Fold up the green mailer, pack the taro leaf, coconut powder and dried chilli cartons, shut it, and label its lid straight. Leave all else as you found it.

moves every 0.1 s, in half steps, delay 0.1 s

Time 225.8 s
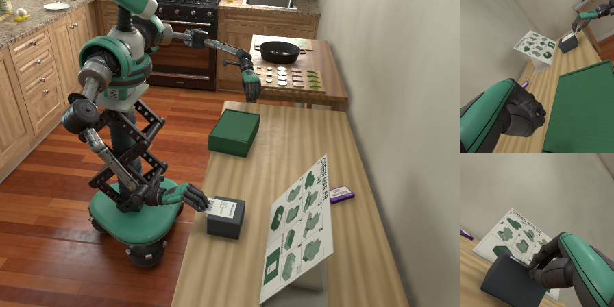C535 R487718478585550483549413491000t515543624i521555625m504555626r487554622l472552609e382658514 L529695634509594467477534591000t514458624i521448626m504450625r487449621l472447609e463658732

Rt502513495
hold
R498502499
R492488501
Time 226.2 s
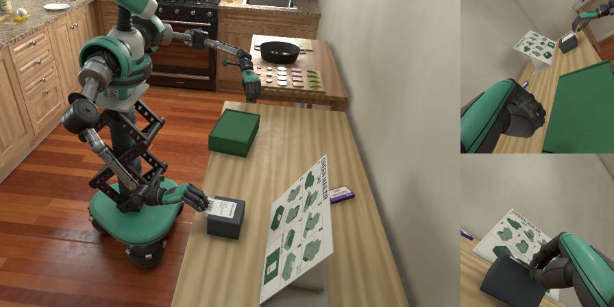C535 R487718478585550483549413491000t515542624i521555625m505555626r487553622l472552609e382658514 L529695634508594467477534591000t514458623i521449626m504450625r487449621l472447609e463658732

R483468504
R474444506
R467420508
R469408515
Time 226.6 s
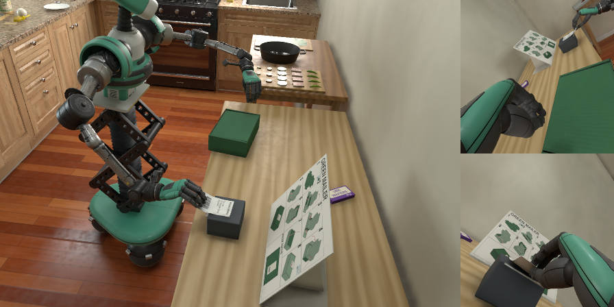C535 R484712478585550483549414490000t515543624i521555625m505554625r487550621l472552609e378651513 L529695633508594467477534591000t514458623i521449626m504450625r487449621l472447609e463658732

R475410529
R493436557
R511464586
R522484600
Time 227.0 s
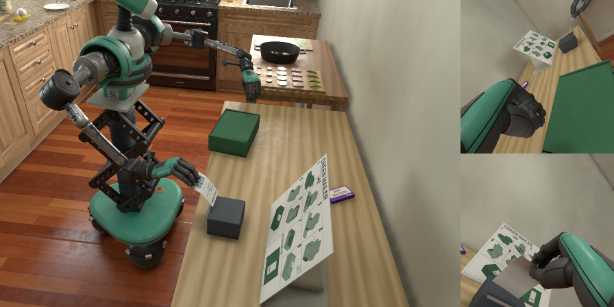C535 R479694485585550482549414490000t515543624i521555625m505554625r487549621l472552609e370634513 L529695634508594467477534591000t514458623i521449626m504450625r487449621l472447609e463658732

R527494601500502500500
R528500603
R528502603
R528500603500500497500
